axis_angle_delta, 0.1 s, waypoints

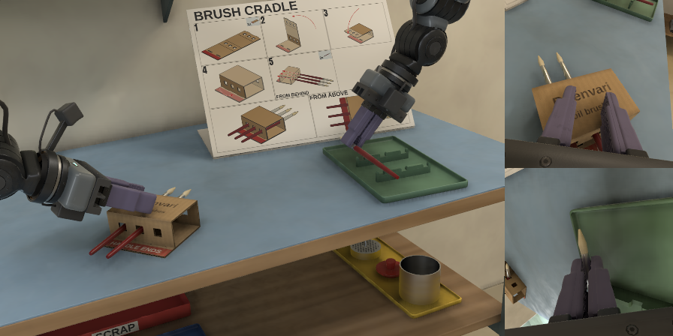R 341 -372 37, 29 56 -78, -36 -69 -63, 8. L 388 44 62, -12 -86 -49, -99 14 0, 30. Base. Camera -332 447 413, 71 -61 -37, -67 -74 -8

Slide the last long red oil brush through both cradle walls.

right position: 1.3 2.5 2.1; rotation: 0.22 -0.27 -0.94 6.4; gripper: 0.0
left position: -0.1 0.1 -0.3; rotation: 0.99 0.05 0.13 0.5
base: 0.0 0.0 0.0
